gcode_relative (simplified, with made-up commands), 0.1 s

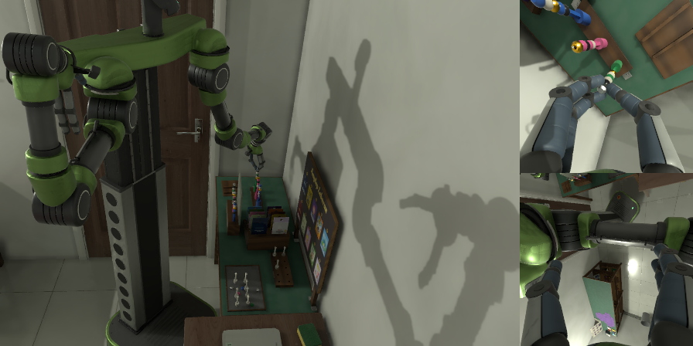R 188 -403 1703, -23 36 -90, 56 -71 -42, 126, tips 0 -75 146, 12 74 147, -12 74 147. L 41 711 890, 25 -2 -97, -96 8 -25, 0, tips 0 8 145, 12 -11 147, -12 -6 146. Base. Camera 1021 -940 2165, -42 71 -56, 83 55 9

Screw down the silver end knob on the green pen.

T2 G91 G1 X0.7 Y0.8 Z-0.7 A-0.1 B0.0 C-12.0 S0.5
